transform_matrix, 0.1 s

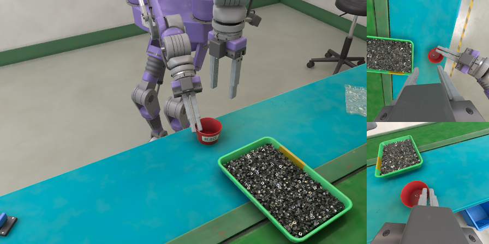R 570 491 793, 49 58 -65, 65 -74 -16, 5. L 555 552 935, 0 0 -100, -25 -97 0, 50. Camera 1203 844 1393, -66 -41 -63, -53 85 0
right matrix: 0.574 0.653 0.494 0.570 0.343 -0.739 0.579 0.491 0.744 -0.163 -0.649 0.793; gripper: 0.005
left matrix: 0.967 -0.255 0.002 0.555 -0.255 -0.967 0.004 0.552 0.001 -0.004 -1.000 0.935; gripper: 0.050

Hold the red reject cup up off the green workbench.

right matrix: 0.574 0.653 0.494 0.570 0.343 -0.739 0.580 0.491 0.744 -0.163 -0.648 0.793; gripper: 0.022
